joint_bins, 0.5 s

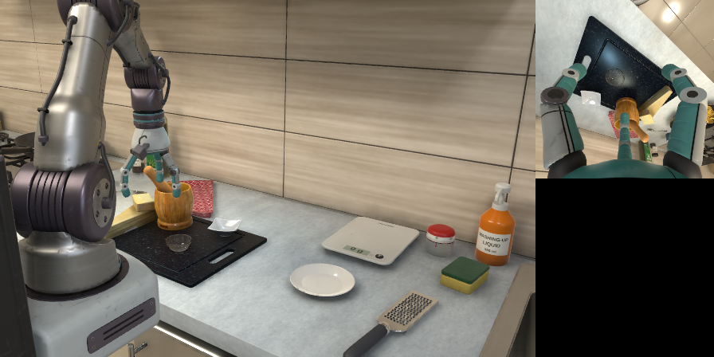R joints -30 26 105 48 -65, 370 177 190, 2 1 -100, -8 100 1, 99, tips 0 -57 124, 48 28 124, -48 28 124. Torso joints 748. Camera -294 -561 526, 78 54 -31, 57 -82 1

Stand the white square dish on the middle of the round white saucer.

152 194 34 148 77 206 128 125 127 134 131 126 122 131 126 128
